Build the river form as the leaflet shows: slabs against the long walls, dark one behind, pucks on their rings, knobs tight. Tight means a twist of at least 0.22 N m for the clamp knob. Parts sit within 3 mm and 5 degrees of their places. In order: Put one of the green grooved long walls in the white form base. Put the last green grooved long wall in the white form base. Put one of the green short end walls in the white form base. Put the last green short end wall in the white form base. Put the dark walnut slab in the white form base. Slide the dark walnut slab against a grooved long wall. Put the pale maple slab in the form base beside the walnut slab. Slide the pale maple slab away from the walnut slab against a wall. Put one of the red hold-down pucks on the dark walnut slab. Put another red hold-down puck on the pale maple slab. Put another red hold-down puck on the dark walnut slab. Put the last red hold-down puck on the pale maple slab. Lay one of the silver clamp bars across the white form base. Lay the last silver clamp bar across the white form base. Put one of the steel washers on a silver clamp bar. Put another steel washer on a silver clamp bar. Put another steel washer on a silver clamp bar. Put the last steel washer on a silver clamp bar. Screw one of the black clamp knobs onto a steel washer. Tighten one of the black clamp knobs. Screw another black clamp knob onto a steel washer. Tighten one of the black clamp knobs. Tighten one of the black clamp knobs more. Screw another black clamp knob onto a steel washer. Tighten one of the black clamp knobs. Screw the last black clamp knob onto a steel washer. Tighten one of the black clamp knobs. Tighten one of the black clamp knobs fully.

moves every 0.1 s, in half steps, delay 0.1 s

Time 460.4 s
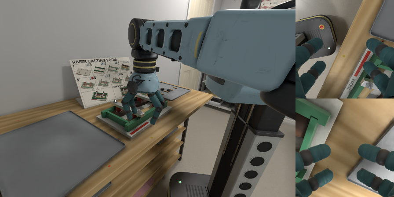C523 R509570472499600499515501599029t519477609i519522609m481523609r481477609e576510515 L497554338500600500405500532055t519536631i519464631m481464631r481536631e539506274

R527536629501492498500
R487534628502492499500
R449534626502494499500
R425534622502494499500
R412532617502494499500e427498491
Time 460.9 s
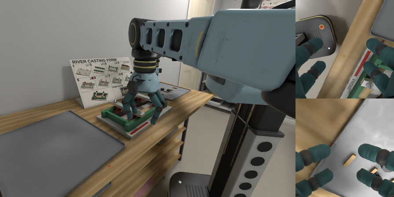C523 R510577497500600499509501600029t519477609i519522609m481523609r481477609e582512516 L497553338500600500405500532055t519536631i519464631m481464631r481536631e539506274

R407532616502492501500e415498484 Le498506501
R407530615503492503500e407500478
R410528612503492503500
R424522593
R442516570503496503500
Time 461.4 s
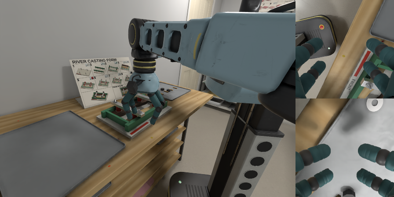C523 R492584520501600498504502600029t519477609i519522609m481523609r481477609e564513512 L497554338500600500405500532055t519536631i519464631m481464631r481536631e539506274

R464508541
hold
hold
hold
hold
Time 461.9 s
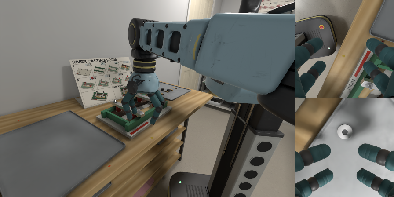C523 R486585527500600499503501600029t519477609i519522609m481523609r481477609e559514510 L497554338500600500405500532055t519536631i519464631m481464631r481536631e539506274

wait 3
R501498498
hold
hold
R501516498
R501536498
R501554498
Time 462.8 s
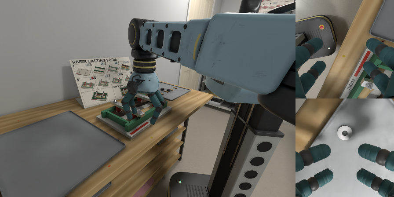C523 R486586527500600500503500600029t519477609i519522609m481523609r481477609e558515509 L497554338500600500405500532055t519536631i519464631m481464631r481536631e539506274

R501560498
R502552499
R502538499
hold
R501508498
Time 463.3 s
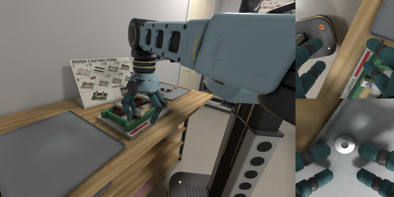C523 R485597527500600499503501600029t519477609i519522609m481523609r481477609e556518508 L497554338500600500405500532055t519536631i519464631m481464631r481536631e539506274

hold
hold
R502502499t500505500i500495500m500495500r500505500
hold
Rt500505500r500505500
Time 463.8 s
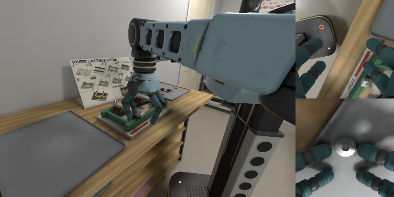C523 R485597527500600500503500600022t519481609i519519609m481520609r481481609e556518508 L497554338500600500405500532055t519536631i519464631m481464631r481536631e539506274

Rt500505500i500496500m500496500r500505500
Rt500505501i500496501m500496501r500505501
Rt500505501i500496501m500496501r500504501
Rt500499500i500501500m500496500r500505500
Ri500501500m500495500r500505500
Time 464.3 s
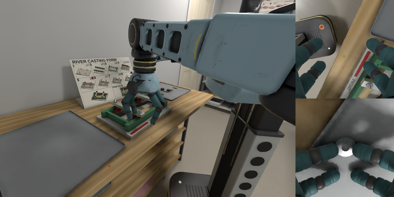C523 R485597527500600500503500600014t519486609i519516609m481514609r481487609e556518508 L497554338500600500405500532055t519536631i519464631m481464631r481536631e539506274

Rm500495500r500505500
Rm500495500r500505500
Rm500495500r500505500
Rm500495500
Ri500499500m500499500r500500499
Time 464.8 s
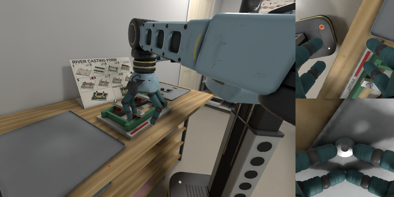C523 R485597527500600500503500600015t519484609i519516608m481507609r481493609e556518508 L497554338500600500405500532055t519536631i519464631m481464631r481536631e539506274

Rt500502499i500496498m500498498r500503498
hold
Rt500503499m500498498
Ri500497499m500497498r500503498
Ri500496498r500504497
Rt500503499i500495498m500496497
hold
Rt500504498i500494497m500494496r500505496
hold
Rt500505498i500492496m500494496r500506496
hold
R502500499
R502496499
R502490499
R502482499
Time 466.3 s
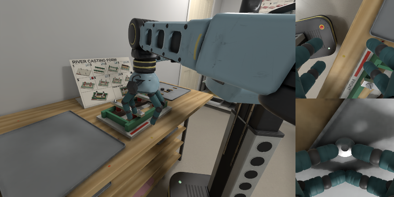C523 R485597527500600500503500600013t519486609i519515608m481506608r481495608e556518508 L497554338500600500405500532055t519536631i519464631m481464631r481536631e539506274

R504474499
R503462497
R503452497
R502446499
R502450499t500504498i500494497m500493496r500507496
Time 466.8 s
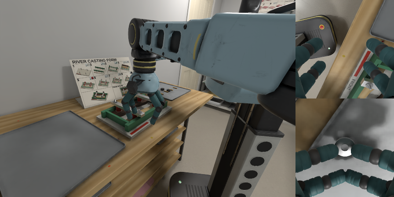C523 R485591527500600500503500600005t519489607i519510606m481506608r481495608e558516509 L497553338500600500405500532055t519536631i519464631m481464631r481536631e539506274

R502464499m500492495r500508495
Rt500502503i500500505m500498501r500501501
Rt500502503i500499505
Rt500503502i500498504
Rt500500501i500501501m500498499r500502499
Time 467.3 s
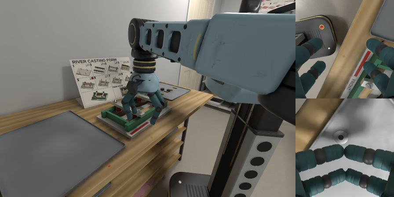C523 R485585527500600500503500600000t519493609i519507609m481507610r481494610e559515509 L497554338500600500405500532055t519536631i519464631m481464631r481536631e539506274

Rt500502498i500497498m500494496r500506496
Rt500501498i500499498m500496497r500504497
Rt500494500i500505500m500504499r500495499
Rt500487501i500514501m500513499r500486499
Rt500486501i500515501m500515500r500484500
Rm500512500r500488500
hold
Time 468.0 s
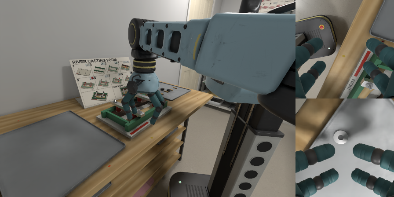C523 R485585527500600500503500600025t519479610i519520609m481520610r481480610e559515509 L497554338500600500405500532055t519536631i519464631m481464631r481536631e539506274

hold
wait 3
R505508495502504499500e498498499
R506520492502508499500e499502498
R509540487500512500500e499508498
R511552487500514500500e497510497
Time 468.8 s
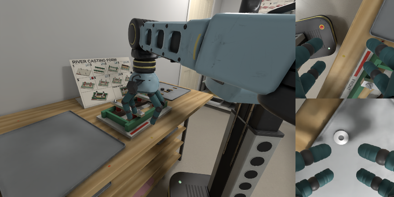C523 R486587526500600500505500600028t519478610i519522609m481522609r481478609e559515509 L497554338500600500405500532055t519536631i519464631m481464631r481536631e539506274

R509552489500512500500e495512495
R506542492
R505530495
R503520497
R504512499
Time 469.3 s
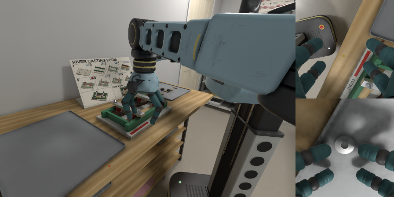C523 R487596525501600500512500599028t519478610i519522609m481522609r481478609e558517509 L497554338500600500405500532055t519536631i519464631m481464631r481536631e539506274

hold
hold
Rt500499500r500499500
Rt500505500i500495500m500495500r500505500
hold
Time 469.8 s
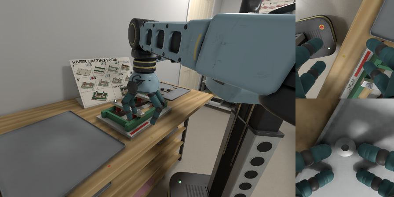C523 R487597525500600500512500599026t519479609i519521609m481522609r481479609e558517509 L497554338500600500405500532055t519536631i519464631m481464631r481536631e539506274

Rt500505500i500495500m500495500
R502502499t500505500i500495500m500495500r500505500
Rt500505500i500495500m500495500r500505500
Rt500502500i500498500m500496500
Rt500498500i500501500m500495500r500505500
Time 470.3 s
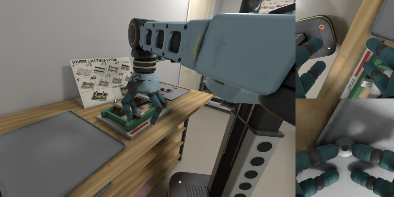C523 R487597525500600500512500599013t519486609i519515609m481514609r481486609e558517509 L497554338500600500405500532055t519536631i519464631m481464631r481536631e539506274

Rm500495500r500505500
hold
Rm500496501r500504501
Ri500501501m500496501r500504501
Rm500496501r500504501
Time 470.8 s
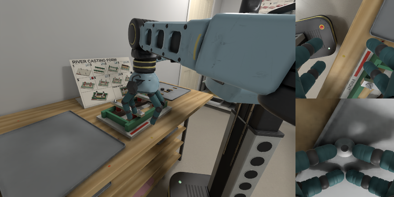C523 R487597525500600500512500599016t519484608i519516608m481508609r481492609e558517509 L497554338500600500405500532055t519536631i519464631m481464631r481536631e539506274

Rt500501500i500499500m500499499r500501499
Rt500502499i500496498m500498497r500502497
Rt500503499i500495498m500497497r500503497
hold
hold
Rt500503499i500496498m500497498r500503498
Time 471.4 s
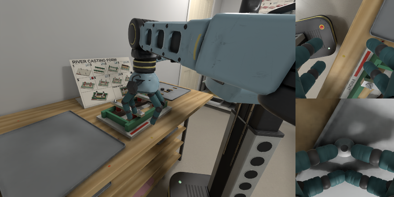C523 R487597525500600500512500599013t519485608i519514608m481506608r481494608e558517509 L497554338500600500405500532055t519536631i519464631m481464631r481536631e539506274

Ri500495498m500496498r500504498
Ri500495497m500495497r500505497
hold
Rt500504498i500493496m500494496r500506496
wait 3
R502496499
R502490499
R502482499
R502476499
R503462497
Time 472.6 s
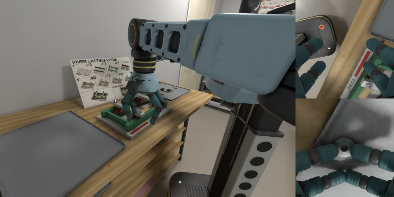C523 R487595525500600500512500599012t519486608i519514608m481506608r481494608e558516509 L497554338500600500405500532055t519536631i519464631m481464631r481536631e539506274

R503452497t500505497i500493496
R501444498
R502448499
R502462499
hold
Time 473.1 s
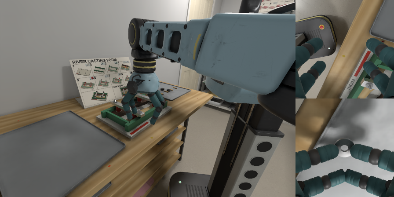C523 R487586525500600500512500599012t519486608i519514608m481506608r481494608e560514510 L497554338500600500405500532055t519536631i519464631m481464631r481536631e539506274

R502490499
hold
hold
hold
R515496486500498500500
R531492471500496500500
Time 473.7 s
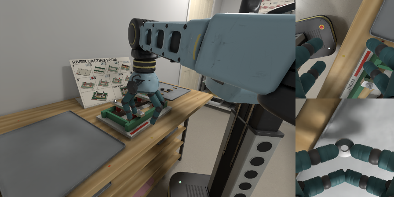C523 R487585525500600500511500599012t519486608i519514608m481506608r481494608e561513511 L497554338500600500405500532055t519536631i519464631m481464631r481536631e539506274

R561484448500492500500
R584478427500488500500
R602474412500486500500
R610472404498484501500
R613472399498484499500
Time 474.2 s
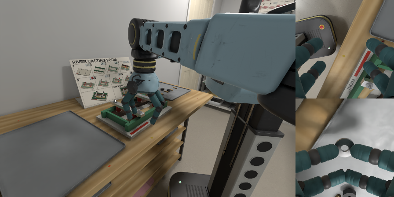C523 R502581511499600501504499600012t519486608i519514608m481506608r481494608e578512516 L497553338500600500405500532055t519536631i519464631m481464631r481536631e539506274

R613472399498484499500
R613472399498484499500
R613472399497484497500
R608472394497484497500
R598472388499484496500
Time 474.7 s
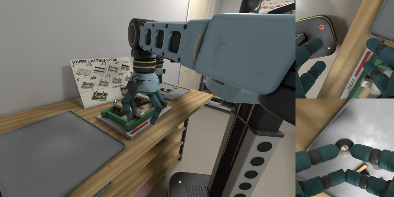C523 R524576492499600501493499600012t519486608i519514608m481506608r481494608e596512516 L497554338500600500405500532055t519536631i519464631m481464631r481536631e539506274

R570472375499482496500
R538472365499482496500
R507474357498482499500
R487480354498482499500e367492499 Le501500502
R478486352498482499500e342486485 Le502500499
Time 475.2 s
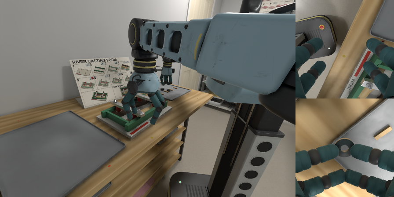C523 R531571469500600501483499598012t519486608i519514608m481506608r481494608e593511517 L497554338500600500405500532055t519536631i519464631m481464631r481536631e538506274

R474492352498482499500
R474496352498484499500
R472500350498484501500
R472502350498484501500
R473504356498484501500
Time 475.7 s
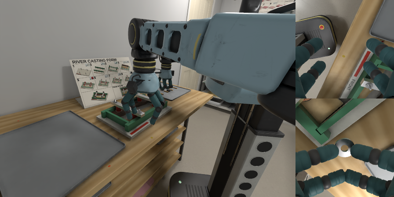C523 R525570437500600501470499596012t519486608i519514608m481506608r481494608e554508507 L497554338500600500405500532055t519536631i519464631m481464631r481536631e539506274

R479504377498486501500
R485502407498490501500
R493500444
hold
hold
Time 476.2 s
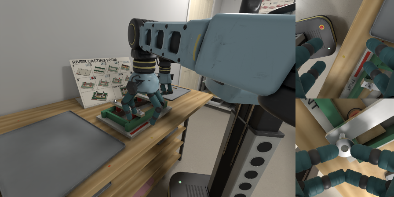C523 R522571420500600501464499593012t519486608i519514608m481506608r481494608e538508494 L497554338500600500405500532055t519536631i519464631m481464631r481536631e539506274

R501500498
hold
hold
R501508502498500501500
R501518502e501504502
R501524504e501504502 Le500498500
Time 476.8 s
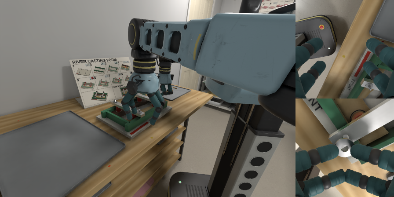C523 R521571419500600500464500593012t519486608i519514608m481506608r481494608e538509494 L497554338500600500405500532055t519536631i519464631m481464631r481536631e539506274

R501524502
R501522502
R502516499
R502510501
hold
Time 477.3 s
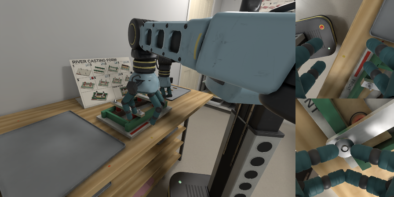C523 R521576420500600500464500593012t519486608i519514608m481506608r481494608e538510494 L497554338500600500405500532055t519536631i519464631m481464631r481536631e539506274

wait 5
R502500501
Rt500504498i500492494m500493495r500507495
hold
hold
R502504501499500502500
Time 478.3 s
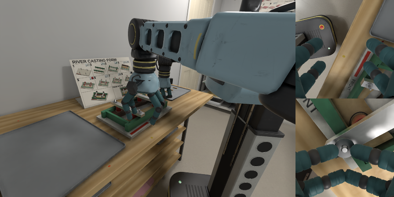C523 R521576420500600500464500593012t519486608i519514608m481506608r481495608e538510494 L497554338500600500405500532055t519536631i519464631m481464631r481536631e539506274

R502508501
R502512501499500504500
R504514501499500504500
R504516501498500507500
R504514501
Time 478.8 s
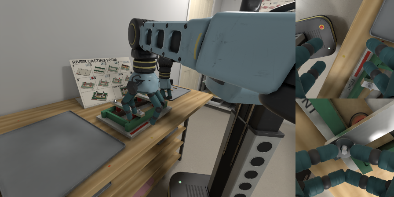C523 R521578420498600499464500593012t519486609i519513608m481506608r481495608e538511494 L497554338500600500405500532055t519536631i519464631m481464631r481536631e539506274

hold
R502506501t500504498i500494497m500495497r500505497
Rt500501500i500498499m500498499r500502499
Rt500499501i500501500m500501500r500499500
Rt500496501i500503500m500503500r500497500
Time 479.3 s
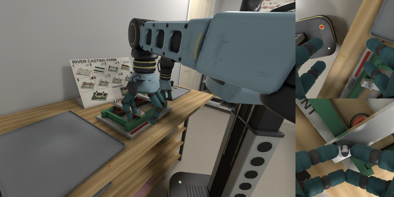C523 R521579420496600498464500593012t519486608i519514608m481507609r481494609e539512495 L497554338500600500405500532055t519536631i519464631m481464631r481536631e539506274

Rt500494501i500505500m500505500r500495500
Rt500487502i500512502m500516500r500484500
R502502501t500487502
Rt500488502i500510502
Rt500491502i500508502m500505500r500495500
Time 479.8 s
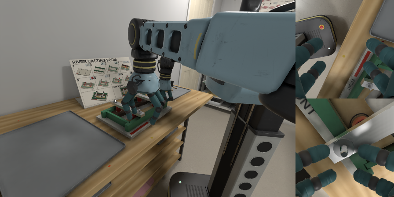C523 R521579420496600498464500593032t519476609i519524608m481522609r481479609e539512495 L497554338500600500405500532055t519536631i519464631m481464631r481536631e539506274

Rr500497500
R502502501t500492502i500506502
R502494501t500492502i500506502
R502482501t500492502i500507503
R502466501501498498500t500492502
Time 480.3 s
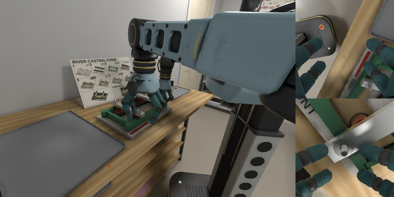C523 R521579420496600498464500593036t519474611i519526610m481523609r481476609e539512495 L497554338500600500405500532055t519536631i519464631m481464631r481536631e539506274

R502452499503498495500t500500499i500499499m500499499r500502499
R502450499502500493500t500505497i500493496m500496498r500505498
R502456499502500493500t500501499i500499500m500501500r500501500
R502470499t500502499i500497498m500498499r500502499
Ri500501500m500502501r500497501
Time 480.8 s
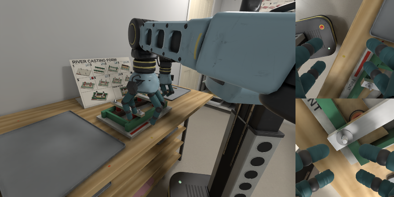C523 R522570420499600500464500593032t519475609i519523609m481522608r481478608e539508494 L497554338500600500405500532055t519536631i519464631m481464631r481536631e539506274

Rt500501500m500502501
hold
Rr500499501
hold
Rt500498502i500502503m500502503r500498503
Rt500489512i500511513m500511513r500490513
Rt500476520i500526521m500526521r500474521
Rt500463517i500534519m500533519r500467519
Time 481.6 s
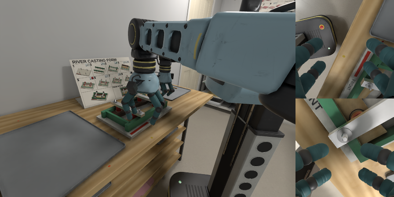C523 R522570420500600500464500593045t519469618i519530617m481530617r481470617e539508494 L497554338500600500405500532055t519536631i519464631m481464631r481536631e539506274

Rt500471509i500530510m500530510r500470510
Rt500484502i500516503m500516503r500484503
Rt500495500i500508500m500508500r500491500
Rt500498500i500504500m500504500
hold
